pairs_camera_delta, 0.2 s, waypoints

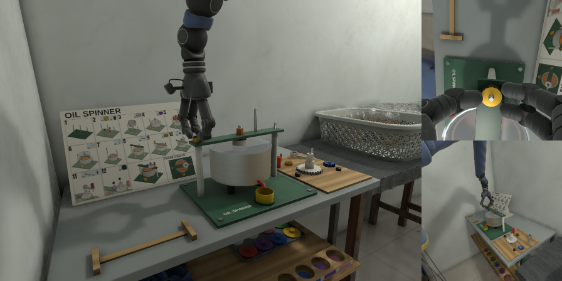R -36 -7 684, 4 97 25, -47 -20 86, 24, tips 0 -24 158, 15 23 160, -15 22 160. Base. Camera 353, -4 -97 -25

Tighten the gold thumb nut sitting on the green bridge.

position x=+0 y=+3 z=+1 rotation rx=-0.3 ry=-6.3 rz=-1.6 grip=-5 thumb thumb_x=+0 thumb_y=-1 thumb_z=+0 index index_x=+0 index_y=-5 index_z=+0 middle middle_x=+0 middle_y=-5 middle_z=+0 | base forward=+0 left=+0 turn_left=+0.0
